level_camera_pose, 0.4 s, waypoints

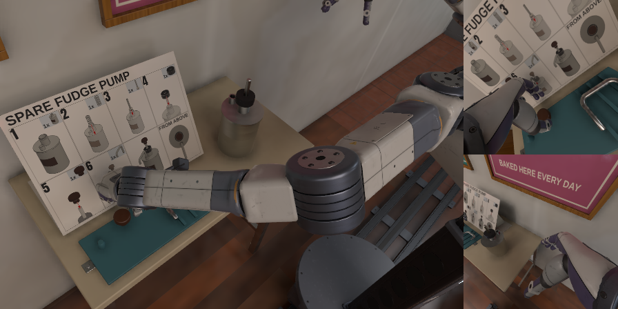R 368 441 901, -19 89 -42, -83 8 55, 96, tips 15 -12 123, 21 106 124, 4 106 125, -13 107 122, -28 104 102. L -145 724 442, 1 100 0, 64 -1 -77, 53, tips 15 -13 124, 24 -81 125, 7 -81 125, -10 -40 66, -21 -39 60. Base. Camera 796, 10 76 64, 99 -13 0
R592610475481589458417508555096t500500500i500500500m500500500r500500500l500500500 L464681360501600500564499423053t500500500i500500500m500500500r500500500l500500500 B500500500

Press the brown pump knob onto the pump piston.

R592610475480589458417508556096 L460682356500600500579500438052i500501500r500500499l500499499 B500501500
